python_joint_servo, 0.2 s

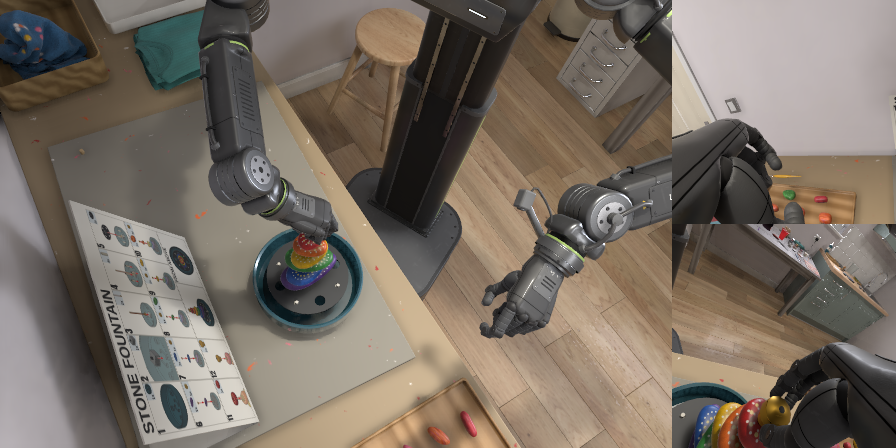R joints 79 12 -98 56 126 -73 -90, 526 6 270, -3 1 -100, -55 83 2, 21, tips 13 22 104, 20 55 106, 5 55 105, -8 34 55, -18 33 49. L joints 44 78 -56 118 29 -37 85, 549 305 379, 40 -34 -85, -91 -25 -33, 20, tips 13 -16 91, 14 -62 91, 5 -37 62, -9 -34 56, -18 -33 50. Torso joints 924. Base. Camera 884 227 1068, -43 -21 -88, -55 83 7
right.servo_j([1.373, 0.217, -1.702, 0.973, 2.198, -1.266, -1.569])
right.gripper.move(0.021)
right.move_thumb(0.013, 0.022, 0.104)
right.move_index(0.020, 0.055, 0.106)
right.move_middle(0.005, 0.055, 0.105)
right.move_ring(-0.008, 0.034, 0.055)
right.move_little(-0.018, 0.033, 0.049)
left.servo_j([0.768, 1.364, -0.985, 2.065, 0.505, -0.638, 1.482])
left.gripper.move(0.020)
left.move_thumb(0.013, -0.016, 0.091)
left.move_index(0.014, -0.062, 0.091)
left.move_middle(0.005, -0.037, 0.062)
left.move_ring(-0.009, -0.034, 0.056)
left.move_little(-0.018, -0.033, 0.050)
torso.move(0.924)
base.move(0.000, 0.000, 0.000)

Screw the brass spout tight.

right.servo_j([1.397, 0.327, -1.746, 1.173, 2.164, -1.022, -1.275])
right.gripper.move(0.005)
right.move_thumb(0.014, 0.037, 0.101)
right.move_index(0.019, 0.047, 0.103)
right.move_middle(0.005, 0.050, 0.103)
right.move_ring(-0.008, 0.034, 0.052)
right.move_little(-0.017, 0.033, 0.048)
left.servo_j([0.766, 1.362, -0.986, 2.066, 0.501, -0.639, 1.484])
left.move_thumb(0.014, -0.016, 0.091)
left.move_index(0.014, -0.061, 0.091)
torso.move(0.925)
